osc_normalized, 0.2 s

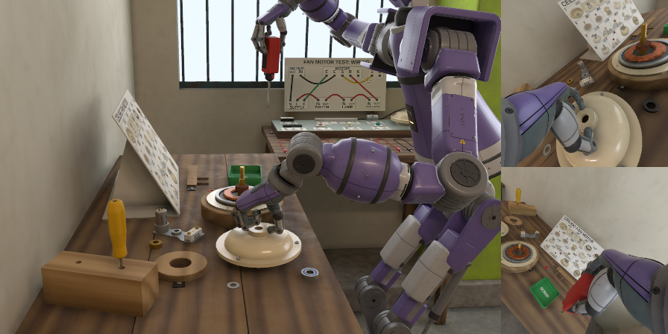R 389 -297 392, 1 0 -100, 97 24 0, 36, tips 15 13 124, 24 63 126, 5 66 124, -10 43 55. L 475 301 54, -7 -12 -99, -93 36 2, 23, tips 19 -21 108, 22 -72 110, 6 -45 63, -11 -43 56. Base. Camera 574 1307 509, -8 -95 -29, -100 8 1

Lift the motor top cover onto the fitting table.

[0.000, 0.000, 0.000, 0.000, 0.000, 0.000, 0.56, 0.000, 0.000, 0.000, 0.000, 0.000, 0.000, 0.000, 0.000, 0.000, 0.000, 0.000, 0.000, 0.000, 0.002, -0.085, 0.000, 0.000, 0.000, 0.84, 0.000, 0.000, 0.000, 0.000, 0.000, 0.000, 0.000, 0.000, 0.000, 0.000, 0.000, 0.000, 0.000, 0.000, 0.000]
